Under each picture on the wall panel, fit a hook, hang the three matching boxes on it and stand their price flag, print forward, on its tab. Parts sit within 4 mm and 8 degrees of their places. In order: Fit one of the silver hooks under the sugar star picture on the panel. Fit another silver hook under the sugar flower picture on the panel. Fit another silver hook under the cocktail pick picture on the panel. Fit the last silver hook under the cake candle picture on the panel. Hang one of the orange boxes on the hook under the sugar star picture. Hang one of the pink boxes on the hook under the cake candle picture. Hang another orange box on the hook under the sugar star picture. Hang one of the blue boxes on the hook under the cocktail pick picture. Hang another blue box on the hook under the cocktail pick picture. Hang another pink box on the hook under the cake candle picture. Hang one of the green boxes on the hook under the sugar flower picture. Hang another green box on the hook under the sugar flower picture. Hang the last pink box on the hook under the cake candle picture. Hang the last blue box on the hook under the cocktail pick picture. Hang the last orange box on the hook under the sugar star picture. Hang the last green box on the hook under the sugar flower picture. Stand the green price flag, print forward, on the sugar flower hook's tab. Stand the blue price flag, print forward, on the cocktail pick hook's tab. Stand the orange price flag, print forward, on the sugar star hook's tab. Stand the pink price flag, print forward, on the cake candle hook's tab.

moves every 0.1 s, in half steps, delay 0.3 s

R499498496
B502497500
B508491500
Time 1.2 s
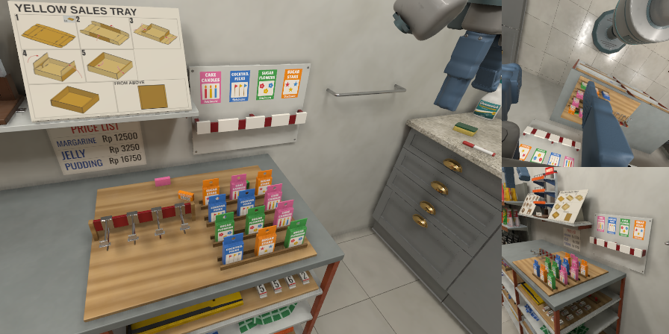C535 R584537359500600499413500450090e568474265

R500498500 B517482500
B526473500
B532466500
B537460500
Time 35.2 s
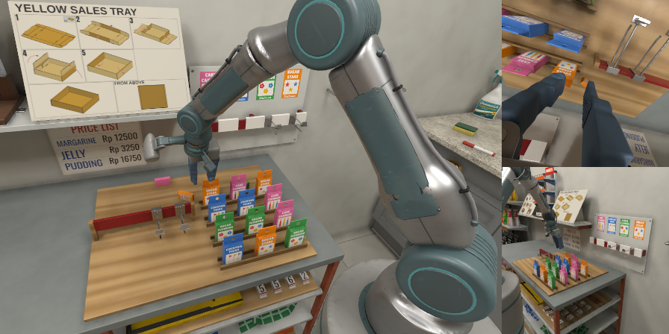C535 R466635422491596525406501465034e532511361

R431536433
R437530439498500501500
R456522455
R474512472
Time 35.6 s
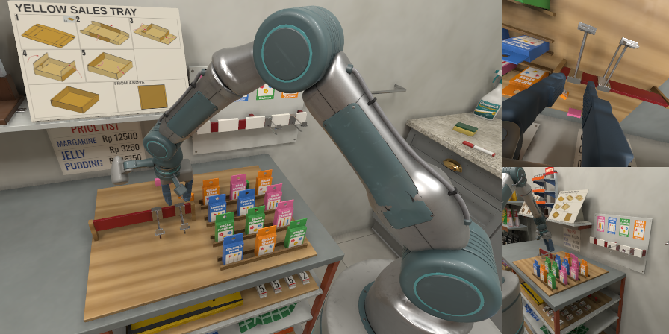C535 R452643409492596525406501465034e520518357

R489504488
hold
hold
hold
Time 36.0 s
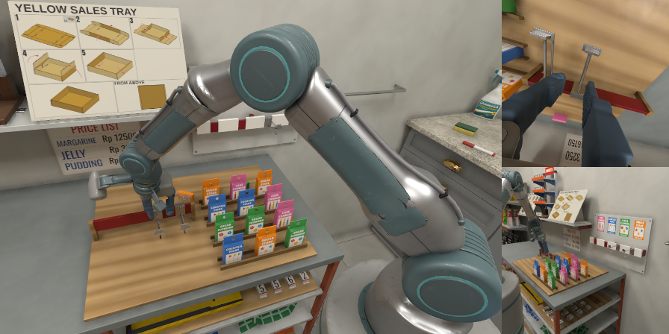C535 R440649399492597525406501465034e513524353

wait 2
R506496501
hold
R506496501
hold
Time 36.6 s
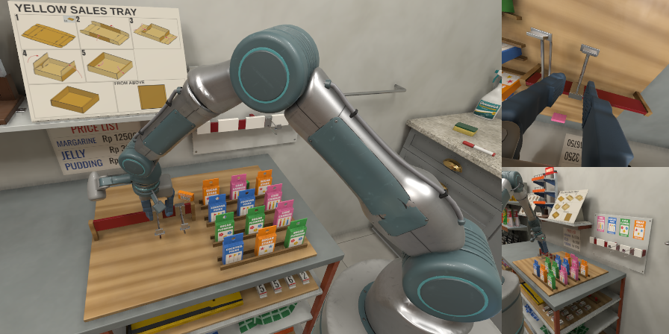C535 R440649399491597524406500465034e513524353

hold
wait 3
R503520501
R504544502
R504558502
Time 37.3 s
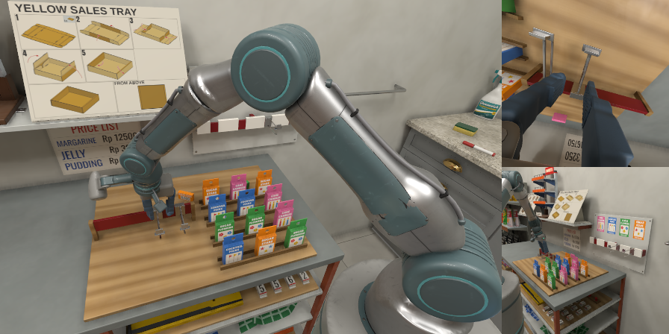C535 R441649399491597524406500465034e513524353

R504558502499500503500
R507546503
R508532504
R507516503
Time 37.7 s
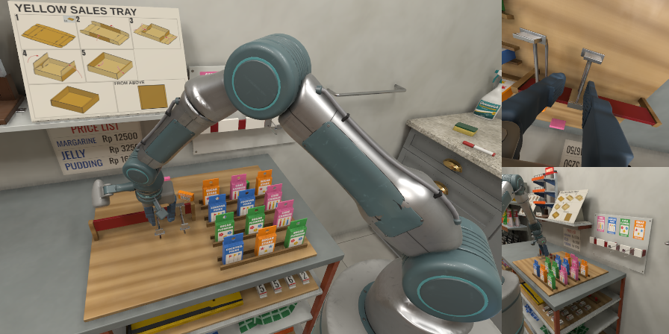C535 R441657399492597524406500465034e510529354

R504506499
R504500499
hold
hold
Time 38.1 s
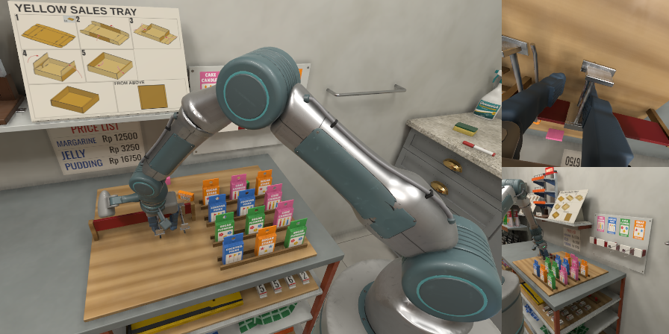C535 R442665400491597524406500465034e507533356

R502498499500500500466
hold
hold
hold
hold
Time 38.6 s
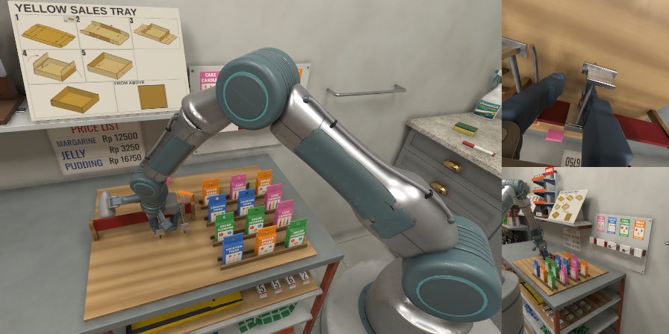C535 R442666400491597524406499465034e507533356

hold
R503490501
R503466501
R506442501
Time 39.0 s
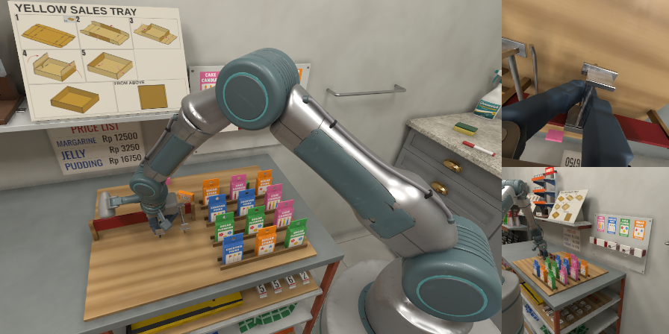C535 R442666400491597524406500465003e507534356

R519428511
R536428524
R555436543
R572448553499500498500
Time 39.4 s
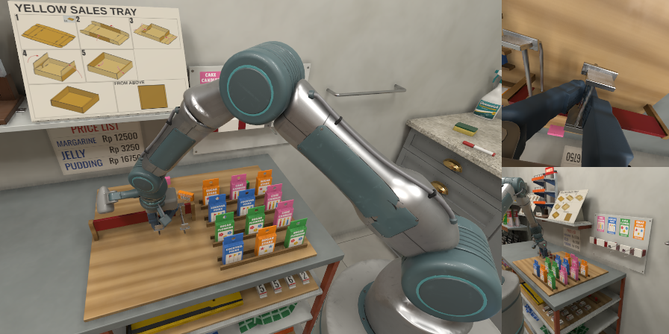C535 R442660400490597524406499465003e510530356

R578454559
R579458560501502497500
R580464562
R580468562501500497500
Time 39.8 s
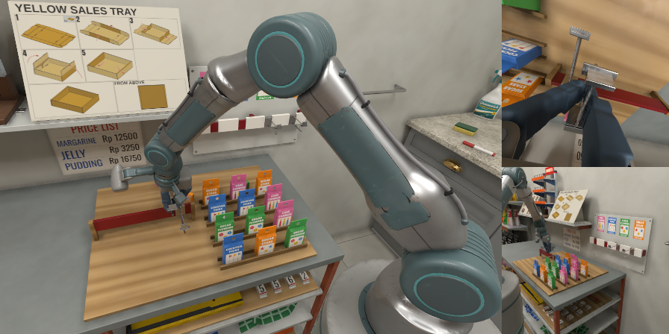C535 R451648407490597524406499465003e520519358

R581472564
R582476565
R582480565501502497500
R582480568
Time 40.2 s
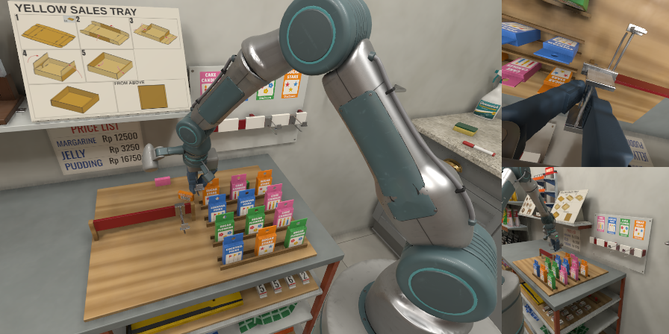C535 R470639422491597523406500465003e531512363

R581480566
R582480568
R577480571
R568480577
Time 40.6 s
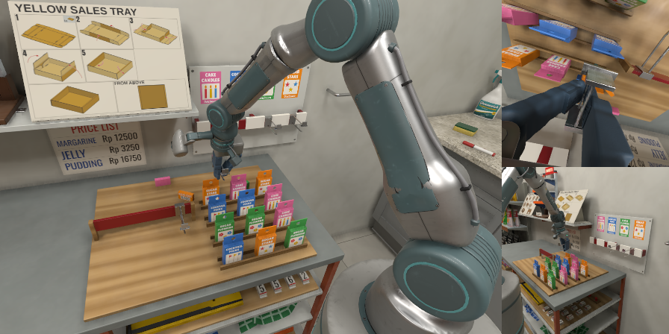C535 R487635436492597523406501465003e541509368

R554480584501500497500
R539478594
R521480599
R506480599
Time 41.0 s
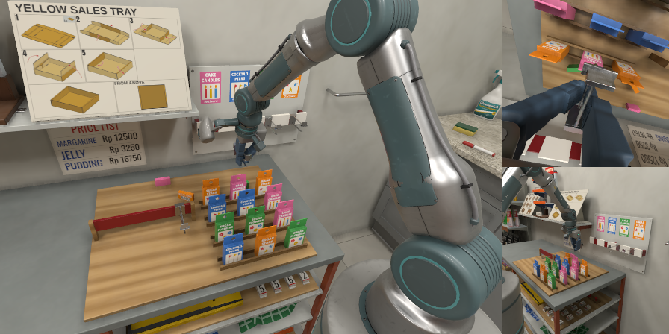C535 R503632452492597523406501465003e549509374

R495480600
R488480600
R485482592
R484486580
